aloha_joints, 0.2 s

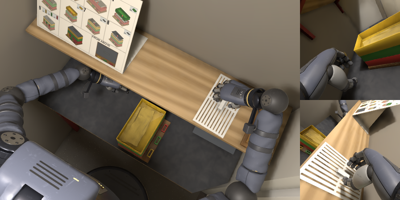R joints 65 39 -31 78 88 -100 -59, 590 -250 1211, 14 -1 -99, 4 100 0, 33, tips 15 23 124, 21 71 125, 4 71 125, -13 72 122, -28 74 109. L joints 34 45 -58 77 117 -37 -78, 536 179 882, 14 -31 -94, -40 85 -34, 37, tips 15 -21 124, 21 -73 125, 4 -73 125, -13 -73 122, -28 -75 109. Torso joints 840. Base. Camera 160 -166 2115, 31 16 -94, 51 -86 3
[0.587, 0.793, -1.008, 1.345, 2.037, -0.647, -1.364, 0.39, 0.015, -0.021, 0.124, 0.021, -0.073, 0.125, 0.004, -0.073, 0.125, -0.013, -0.073, 0.122, -0.028, -0.075, 0.109, 1.133, 0.672, -0.547, 1.361, 1.543, -1.744, -1.035, 0.35, 0.015, 0.023, 0.124, 0.021, 0.071, 0.125, 0.004, 0.071, 0.125, -0.013, 0.072, 0.122, -0.028, 0.074, 0.109, 0.840, 0.000, 0.000, 0.000]

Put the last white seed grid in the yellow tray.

[0.587, 0.793, -1.008, 1.345, 2.037, -0.647, -1.364, 0.39, 0.015, -0.021, 0.124, 0.021, -0.073, 0.125, 0.004, -0.073, 0.125, -0.013, -0.073, 0.122, -0.028, -0.075, 0.109, 1.127, 0.672, -0.547, 1.355, 1.540, -1.739, -1.044, 0.34, 0.015, 0.023, 0.124, 0.021, 0.072, 0.125, 0.004, 0.072, 0.125, -0.013, 0.073, 0.122, -0.028, 0.075, 0.109, 0.840, 0.000, 0.000, 0.000]
